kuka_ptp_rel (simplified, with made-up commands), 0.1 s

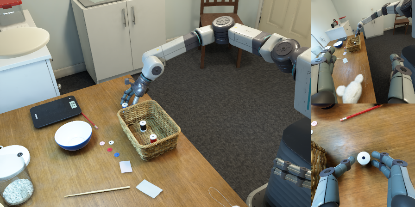R joints 66 90 -63 81 -89 37 -88, 649 -645 32, 62 -11 -78, -17 -99 0, 38, tips 0 -28 145, 12 28 146, -12 27 146. L joints 46 28 -1 114 -74 90 -147, 491 117 310, 0 -96 -26, -95 8 -29, 126, tips 0 75 145, 12 -74 147, -12 -74 147. Torso joints 125. Camera 985 351 847, -35 -71 -61, -88 47 -4

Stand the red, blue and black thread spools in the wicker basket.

R: GRIP(36.2)
R: SET_thumb({thumb_x 0.0, thumb_y 2.0, thumb_z -1.0})
